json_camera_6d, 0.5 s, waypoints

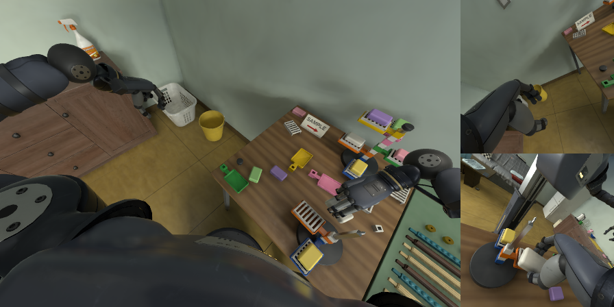R 344 172 478, -17 59 79, -92 20 -34, 41, tips 15 20 124, 24 76 125, 7 76 125, -10 43 56, -22 42 51. L -263 -150 533, 0 54 84, -54 70 -46, 39, tips 15 -20 124, 24 -74 126, 6 -73 125, -10 -40 66, -21 -39 59. Base. Head 18 57. Camera 1467, 0 -54 -84
{"right": {"position": [0.344, 0.172, 0.478], "rotation": [0.359, 0.784, -0.506, -0.918, 0.199, -0.343], "gripper": 0.041, "thumb": [0.015, 0.020, 0.124], "index": [0.024, 0.076, 0.125], "middle": [0.007, 0.076, 0.125], "ring": [-0.010, 0.043, 0.056], "little": [-0.022, 0.042, 0.051]}, "left": {"position": [-0.263, -0.150, 0.533], "rotation": [0.839, 0.458, -0.294, -0.544, 0.704, -0.456], "gripper": 0.039, "thumb": [0.015, -0.020, 0.124], "index": [0.024, -0.074, 0.126], "middle": [0.006, -0.073, 0.125], "ring": [-0.010, -0.040, 0.066], "little": [-0.021, -0.039, 0.059]}, "base": [0.000, 0.000, 0.000], "head": [0.314, 1.001]}

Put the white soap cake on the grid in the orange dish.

{"right": {"position": [0.281, 0.195, 0.509], "rotation": [0.602, 0.673, -0.430, -0.784, 0.396, -0.478], "gripper": 0.027, "thumb": [0.016, 0.041, 0.119], "index": [0.022, 0.065, 0.123], "middle": [0.006, 0.066, 0.122], "ring": [-0.010, 0.043, 0.056], "little": [-0.021, 0.041, 0.051]}, "left": {"position": [-0.264, -0.150, 0.533], "rotation": [0.839, 0.457, -0.295, -0.544, 0.704, -0.456], "gripper": 0.038, "thumb": [0.015, -0.020, 0.124], "index": [0.024, -0.073, 0.126], "middle": [0.006, -0.073, 0.125], "ring": [-0.010, -0.040, 0.066], "little": [-0.022, -0.039, 0.059]}, "base": [0.000, 0.000, 0.000], "head": [0.314, 1.001]}
